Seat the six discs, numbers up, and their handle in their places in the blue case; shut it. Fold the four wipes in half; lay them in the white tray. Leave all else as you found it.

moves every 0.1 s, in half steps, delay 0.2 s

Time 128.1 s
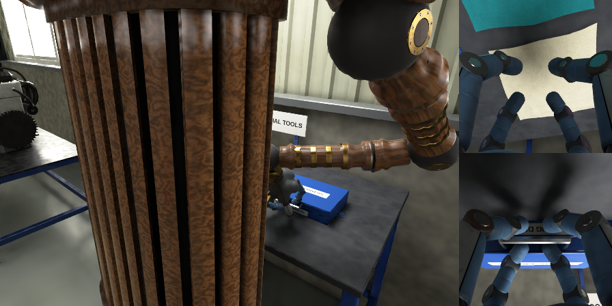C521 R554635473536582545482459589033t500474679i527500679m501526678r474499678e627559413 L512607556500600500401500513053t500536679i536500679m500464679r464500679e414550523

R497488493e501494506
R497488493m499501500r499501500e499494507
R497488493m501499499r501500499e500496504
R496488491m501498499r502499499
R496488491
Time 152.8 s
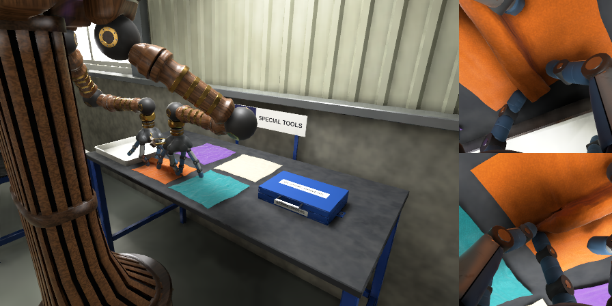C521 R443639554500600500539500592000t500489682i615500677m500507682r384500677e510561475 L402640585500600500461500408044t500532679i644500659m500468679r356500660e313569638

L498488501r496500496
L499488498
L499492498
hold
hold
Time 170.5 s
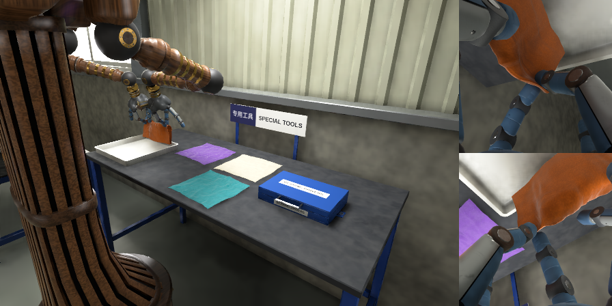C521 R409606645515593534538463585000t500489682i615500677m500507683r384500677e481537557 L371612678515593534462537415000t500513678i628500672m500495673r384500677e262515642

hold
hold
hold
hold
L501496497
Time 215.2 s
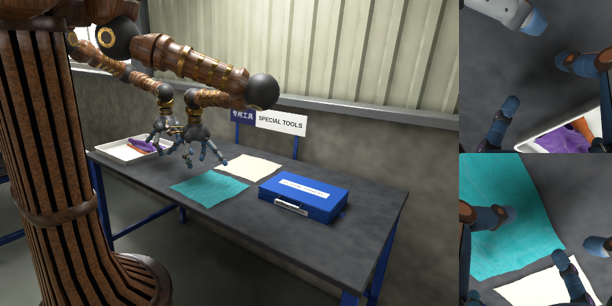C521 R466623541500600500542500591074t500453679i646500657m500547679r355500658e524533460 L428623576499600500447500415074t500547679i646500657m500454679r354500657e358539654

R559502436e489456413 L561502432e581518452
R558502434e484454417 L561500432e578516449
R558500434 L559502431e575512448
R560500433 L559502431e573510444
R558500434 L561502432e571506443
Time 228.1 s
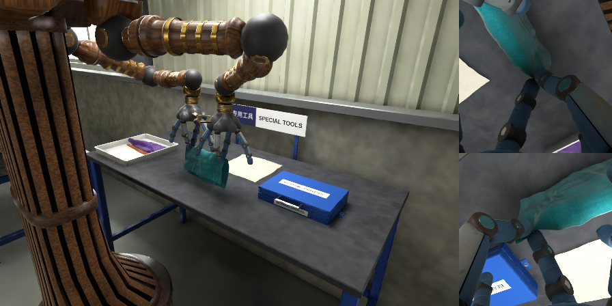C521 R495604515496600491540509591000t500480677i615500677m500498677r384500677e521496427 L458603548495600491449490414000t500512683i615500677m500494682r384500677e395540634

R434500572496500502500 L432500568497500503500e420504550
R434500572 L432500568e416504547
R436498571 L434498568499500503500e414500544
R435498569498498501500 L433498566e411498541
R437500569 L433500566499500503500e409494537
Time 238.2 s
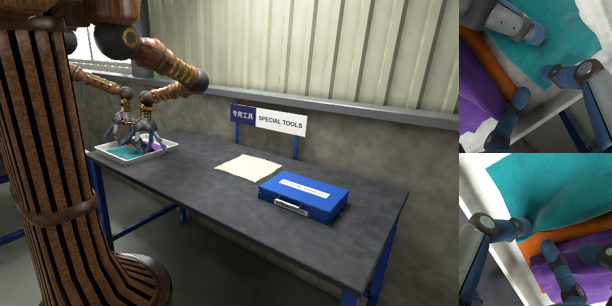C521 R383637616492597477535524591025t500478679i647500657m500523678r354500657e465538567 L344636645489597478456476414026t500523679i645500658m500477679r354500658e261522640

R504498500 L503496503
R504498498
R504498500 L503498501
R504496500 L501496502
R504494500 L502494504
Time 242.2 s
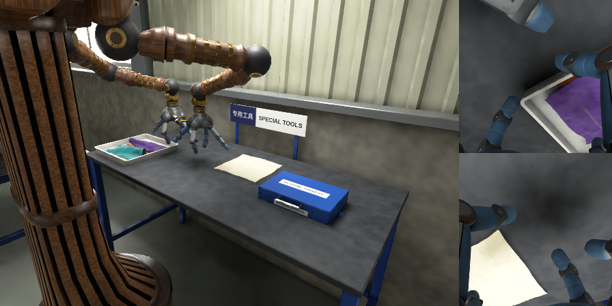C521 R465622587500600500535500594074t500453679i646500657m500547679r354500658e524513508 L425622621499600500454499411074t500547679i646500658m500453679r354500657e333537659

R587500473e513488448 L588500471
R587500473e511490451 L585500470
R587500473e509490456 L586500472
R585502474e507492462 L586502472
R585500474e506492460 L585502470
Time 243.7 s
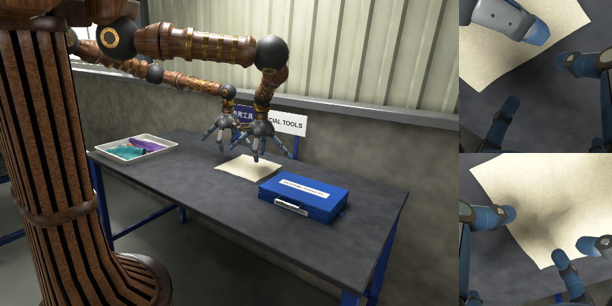C521 R537624566499600500535500594074t500453679i646500657m500547679r354500658e530507473 L498624597498600499454499411074t500547679i646500658m500453679r354500657e403536629

R496528500 L497526503
R492528502 L495526502
R496528500 L496528500
R497526499 L497528497
R497516499 L497516499
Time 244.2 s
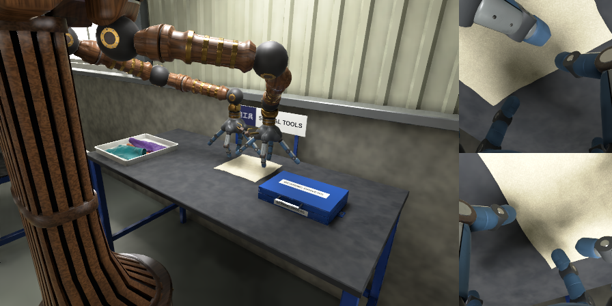C521 R546630564499600500535500594074t500453679i646500657m500547679r354500658e530511473 L507630594499600500454499411074t500547679i646500658m500453679r354500657e408538622

R497504499
hold
hold
hold
hold
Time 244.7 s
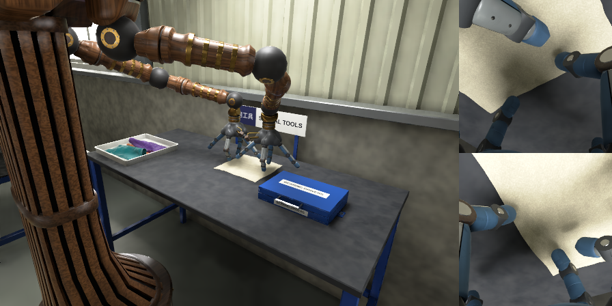C521 R546635564500600500535500594074t500453679i646500657m500547679r354500658e529514473 L507634594500600500454500411074t500547679i646500658m500453679r354500657e408541621

R496498502 L496498500
R495496502 L494498501
hold
hold
hold
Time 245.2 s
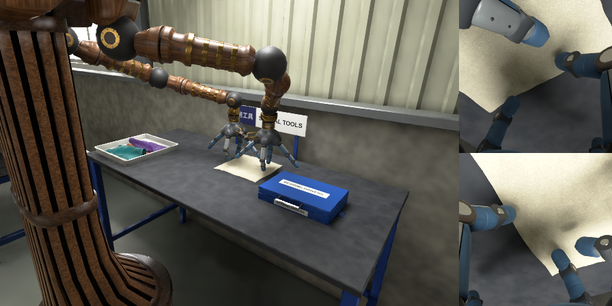C521 R546634564500600500535500594074t500453679i646500657m500547679r354500658e529514473 L507634594500600500454500411074t500547679i646500658m500453679r354500657e408541622

R497506499 L497506499
R496514500e499510516 L497514499
R496516502 L497518499
R497514503 L497516499
R496516502 L497516499
R496516500 L497514499e510500489
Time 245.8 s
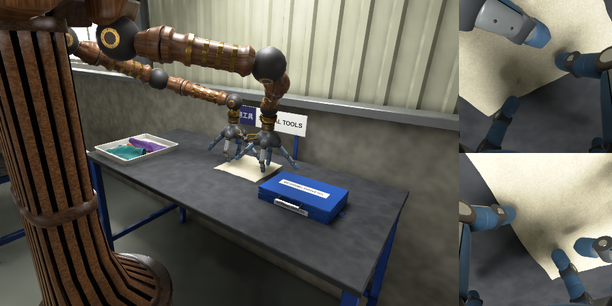C521 R546637564500600500535500594074t500453679i646500657m500547679r354500658e529515475 L507637594500600500454500411074t500547679i646500658m500453679r354500657e408542620

R496512500 L497510499
R497506499 L498506501
R497504499 L497506499
R497504499 L497504499
R497506499 L496506500
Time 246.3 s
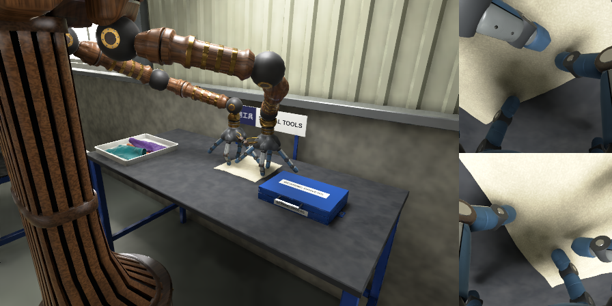C521 R545641565500600500535500594074t500453679i646500657m500547679r354500658e529518476 L507641594500600500454500411074t500547679i646500658m500453679r354500657e409543619

R497508499 L496508500
hold
R497508499
hold
hold
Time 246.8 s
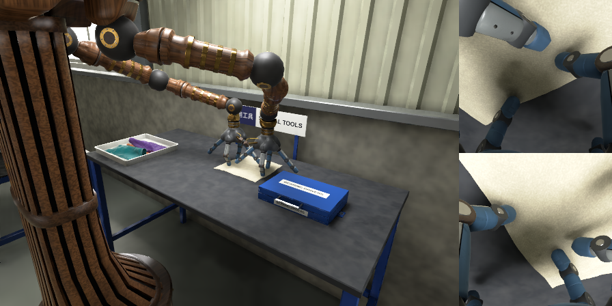C521 R546641565500600500535500594074t500453678i646500657m500547679r354500658e529518476 L507641594500600500454500411074t500547678i646500658m500453678r354500657e409543619

Rt500505500m500495500 Lt500493498i498500501m500510497r503500503
Rt500510500m500490500 Lt500484494i495500504m500523492r507500506
Rt500502500m500489500 Lt500475490i493500506m500535485r508500506
Rt500510496i498500502m500485495r502500501 Lt500476490i492500506m500530486r508500506
Rt500520492i495500505m500470488r505500504 Lt500485494i492500506m500519491r508500506
Rt500528488i491500508m500462480r507500506 Lt500491498i492500506m500509497r508500505
Rt500523490i491500507m500473486r508500506 Lt500494500i492500505m500505500r508500505
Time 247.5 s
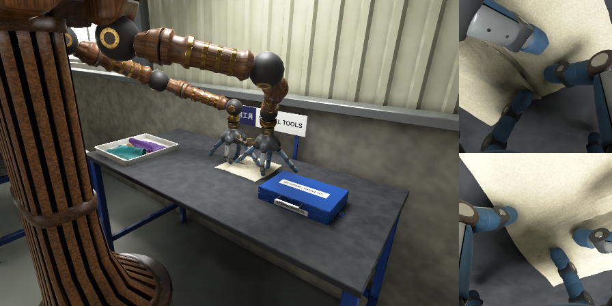C521 R546641565500600500535500594067t500456678i646500658m500543679r355500658e529518476 L507643594500600500454500411021t500524670i639500663m500484666r362500664e409544618

Rt500513495i492500506m500485493r508500506 Lt500518511i512500491m500477516r487500490
Rt500484511i508500493m500523516r493500494 Lt500514511m500480516
Rt500486512m500521517r490500492 Lt500507508m500485512
Rt500493509m500516513 L497498499t500489500i502500498m500502499r498500498
Rt500506502i503500497m500501502r497500498 Lt500480493i495500504m500516490r505500505
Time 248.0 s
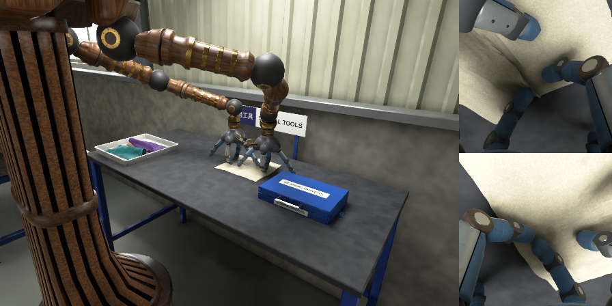C521 R545643565500600500535500594009t500482670i637500665m500510666r363500665e528519476 L507642594500600500454500411028t500526675i641500662m500478675r359500661e409543619

Rt500518495i496500503m500484492r505500504 Lt500469485i492500506m500533479r508500506
Rt500526488i492500506m500469482r507500506 L498502501i492500506m500527483r508500506
Rt500526486i492500506m500469480r510500508 Lt500486492i492500506m500518489r508500506
Rt500487507i499500501m500513509r501500501 Li492500505r508500505
Rt500480507i506500495m500518510r489500491 Lt500490494i492500505m501512493r508500505
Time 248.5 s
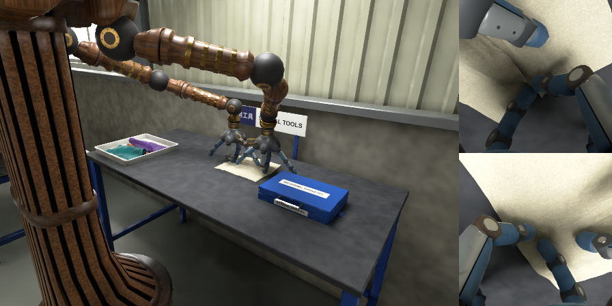C521 R546643564500600500535501594000t500492672i642500661m500510670r361500664e528519476 L507643594500600500454500411000t500506672i638500664m500489670r363500664e409544618

Rt500479507 Lt500493496i492500505m501507497r508500505
Rt500481505i506500496m500512504r492500493 Lt500497499i492500505m501501501r508500505
Rt500485505m500510504r496500496 Lt500498499i492500505m501500501r508500505
R497502499t500485504m500511504r497500497 Lt500491495i492500504m501508496r508500504
R497498497t500480503m500517503r496500496 L497498499t500483489m501519488
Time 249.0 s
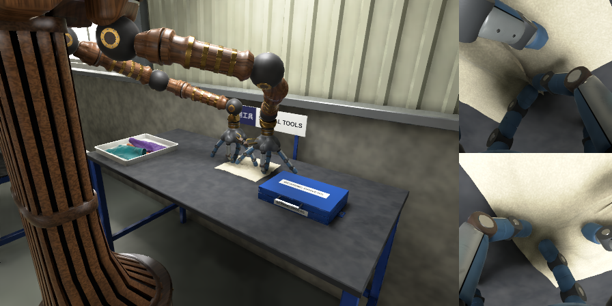C521 R545642565500600500535500594022t500479676i644500658m500520677r356500660e529519476 L507642594500600500454500411000t500508675i626500672m499490671r374500672e409543619

R497494497t500474502m500525502 Lt500483488i496500502m501521486r504500502
R498490496t500471501m500530501 L497496499t500483488i497500501m501521485
R497486499t500475499m500532499r495500496 Lm501522485r502500501
R497486499t500489499m500517499 Li498500501r502500501
R498488501m500508500r497500497 L496496502
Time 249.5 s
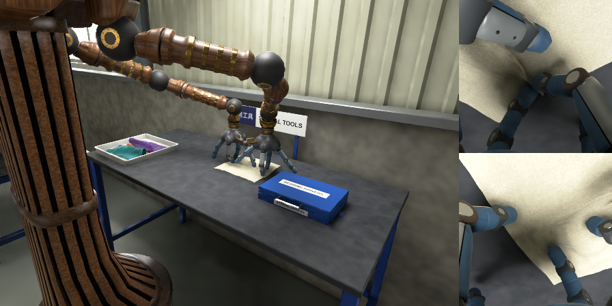C521 R545641565500600500535500594074t500450679i646500657m500544679r357500660e529518475 L507642594500600500454500411000t500507675i618500676m499490672r382500676e409543619

R496492502t500502501m500500501 L496494502t500482487m501522484
L497492499
R496498500500502500500m500499500 L497492499
L496492500
L496492502
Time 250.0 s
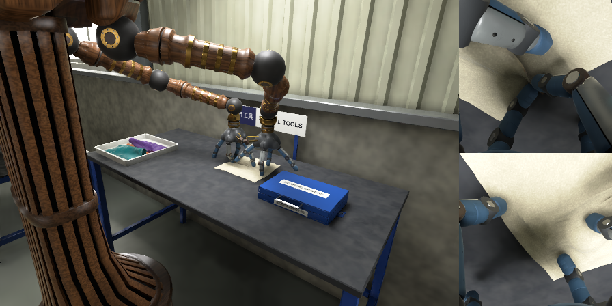C521 R545639565500600500535500594101t500440679i646500657m500561679r354500657e529517475 L507641594500600500454500411000t500507675i616500677m499490672r384500677e409543619

R496496500 L498492501
R496496502500502500500 L497492499
L497492499
L497492499
R496498500 L496492500
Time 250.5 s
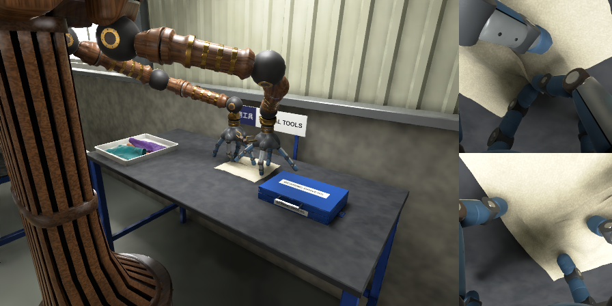C521 R545639565500600500537500593100t500440679i646500657m500560679r354500657e529517475 L507640594500600500454500411000t500507675i616500677m499490672r384500677e409542620

R496496500502502499500 L496492500
L497492499
L497492499
L496492500
R496498500499502498500 L496492502
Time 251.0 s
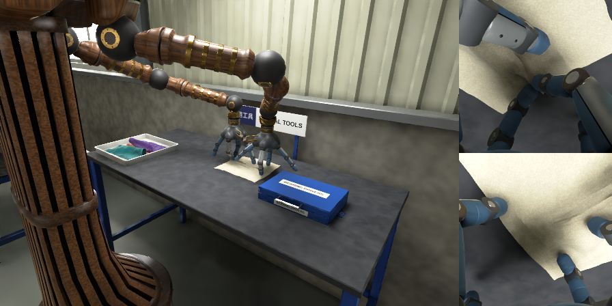C521 R545639565500600500538500593100t500440679i646500657m500560679r354500657e529517474 L507638594500600500454500411000t500507675i616500677m499490672r384500677e408542620

hold
L497496499
hold
hold
hold
R498502501
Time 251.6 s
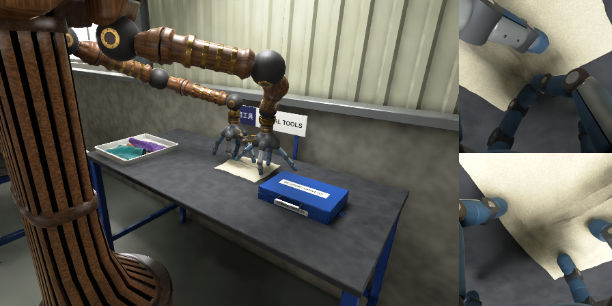C521 R545639565500600500539500592100t500440679i646500657m500560679r354500657e529517475 L507637594500600500454500411000t500507675i616500677m499490672r384500677e408541621

R498504501
R497506499
R497506499
R497506499
R496504500
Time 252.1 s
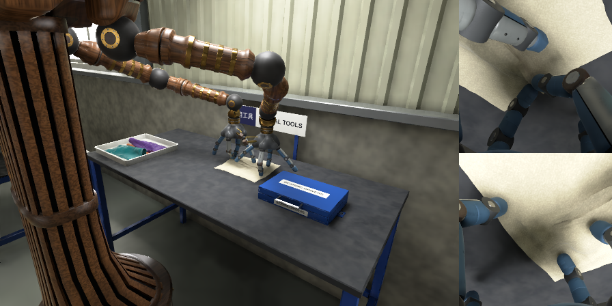C521 R545640565500600500539500592100t500440679i646500657m500560679r354500657e529518475 L507637594500600500454500411000t500507675i616500677m499490672r384500677e408541621

R496502500
R497502499
R497502499
R497504499
hold
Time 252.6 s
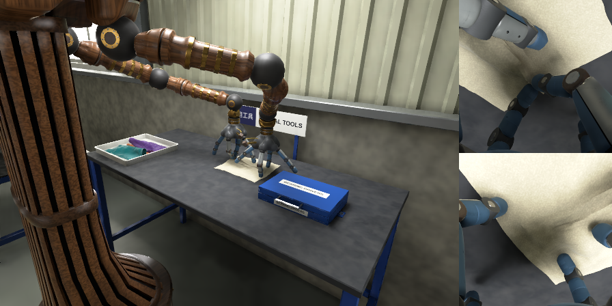C521 R545641565500600500539500592100t500440679i646500657m500560679r354500657e529519475 L507637594500600500454500411000t500507675i616500677m499490672r384500677e408541621

hold
Rt500506500m500495500
Rt500512500m500489500
Rt500513500m500488500
Rt500499499m500488500
Rt500508498i499500501m499492498r502500502
Rt500520494i494500505m500478493r507500506
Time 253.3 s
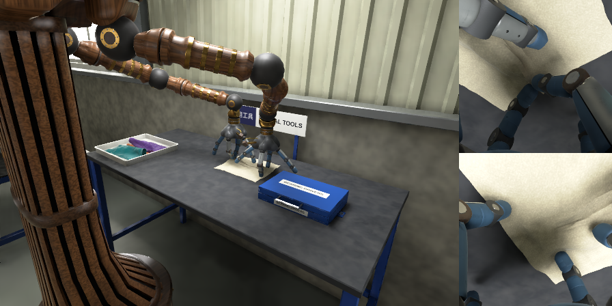C521 R545641565500600499539500592087t500446680i646500657m501553679r353500657e528519475 L507637594500600500454500411000t500507675i616500677m499490672r384500677e408541620

Rt500531490i492500506m500466486r507500506
Rt500528490i492500506m500468486r508500506
Rt500515495i492500506m500481493r508500506
Rt500502502i492500506m500499503r508500506
Rt500495506i492500505m500509509r508500505
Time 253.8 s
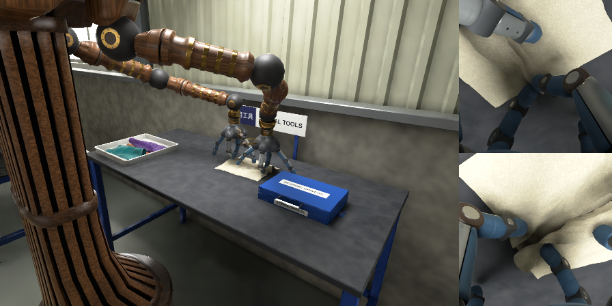C521 R545642565500600500539500592023t500475669i638500664m500518666r362500664e528519475 L507637594500600500454500411000t500507675i616500677m499490672r384500677e408541620

Rt500495505i492500505m500510508r508500505
Rt500501503i492500505m500504505r508500505
Rt500505501i493500504m500497501r508500505
Rt500512496i495500503m500485494r505500503
Rt500520491i496500502m500473486r504500502
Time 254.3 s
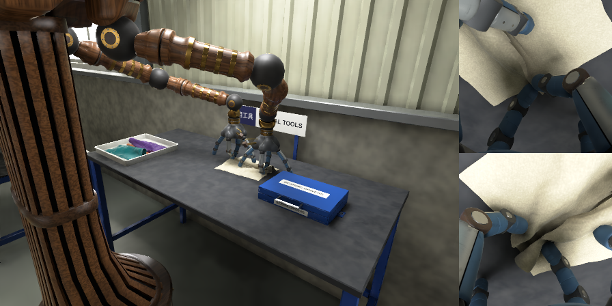C521 R545642565500600500539500592031t500474676i626500672m500524675r374500672e528519475 L507637594500600500454500411000t500507675i616500677m499490672r384500677e408541621

Rt500513495i495500503m500483492r504500502
Rt500502501i494500503m500499501r505500502
Rt500498502m500503503r505500502
Rt500506497i499500500m500493496r501500500
R497496499t500514492m500482489
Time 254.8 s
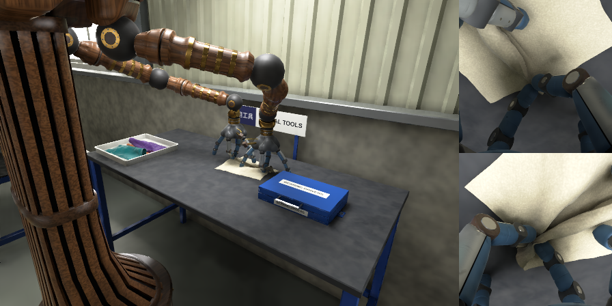C521 R545642565500600500539500592001t500488672i619500675m500508669r380500675e528519475 L507637594500600500454500411000t500507675i616500677m499490672r384500677e408541621

R496494502t500516492i499500500m500480488r501500500
R498492501m500479487r502500501
Rt500516491i498500501m500478486
R497496499t500517490m500477484
Rm500476483
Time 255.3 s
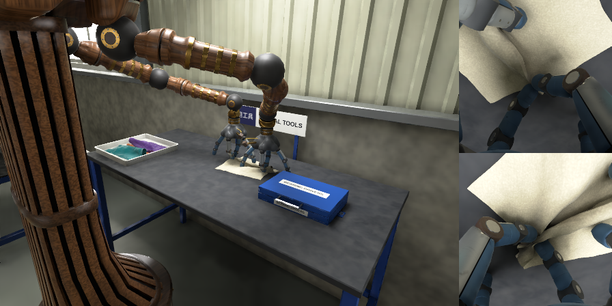C521 R545641565500600500539500592000t500489674i617500676m500509672r383500676e528519475 L507637594500600500454500411000t500507675i616500677m499490672r384500677e408541621

Rt500518488
Rm500474481
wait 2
R497494499e501500511 L496494500
R497490499e502494508 L496490500
R497488499 L498488501
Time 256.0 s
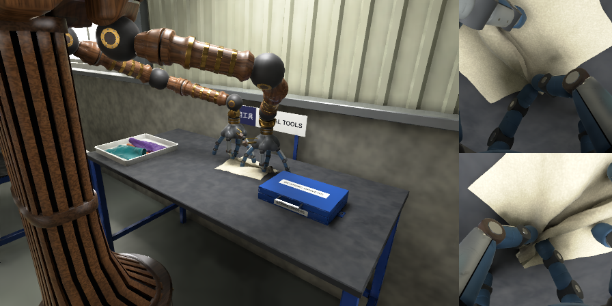C521 R545641565500600500539500592000t500491675i616500677m500510674r384500677e529519475 L507637594500600500454500411000t500507675i616500677m499490672r384500677e408541621

R497486499 L497486499
R497480499 L497480499
R497476497 L498472501
R497474497 L498468501e507482501
R497474497 L498468501e507482501
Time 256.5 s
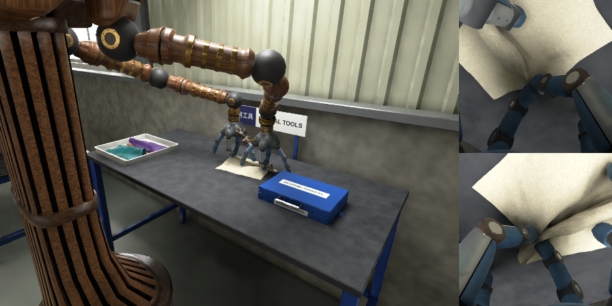C521 R545638565500600500539500592000t500490675i616500677m500510674r384500677e529516474 L507634594500600500454500411000t500507675i616500677m499490672r384500677e408540622

R497472497 L498468501e507484501
R497474497 L498472501
R497484497 L498480501
hold
hold
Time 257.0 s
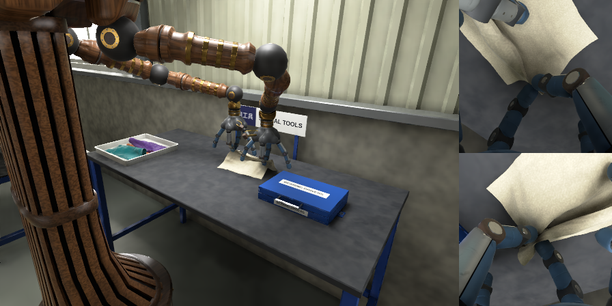C521 R544632564501600500539499592000t500490675i616500677m500510674r384500677e530512472 L507626594500600500454500411000t500507675i616500677m499490672r384500677e408536624

hold
hold
hold
R496482500 L494478501
R494466501 L494458501
R495458502e502478505 L495450502
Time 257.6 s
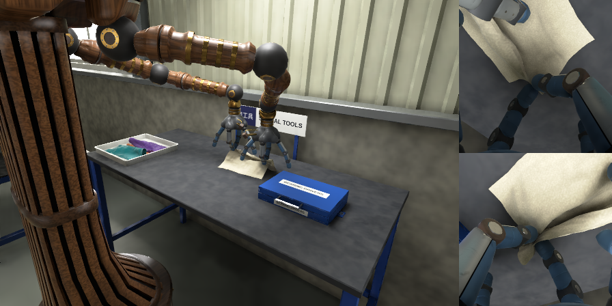C521 R544631564500600500539500592000t500490675i616500677m500510674r384500677e530512472 L507625594500600500454500411000t500507675i616500677m499490672r384500677e408536624

R495460502 L494452501
R494462501 L494452501
R492462502 L492452502e502474510
R483458506 L480454505
R471456509 L469454510
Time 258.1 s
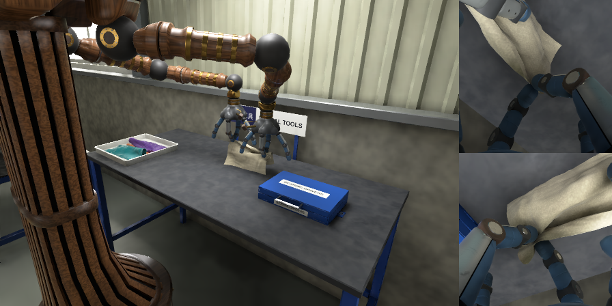C521 R543622564501600500539500592000t500490675i616500677m500510674r384500677e530506471 L506613595500600500454500411000t500507675i616500677m499490672r384500677e407531628

R464456512e501472513 L463456510
R463456510 L464456512
R465456510 L466458511
R461460511 L462460513
R441474520 L441474520e459492536
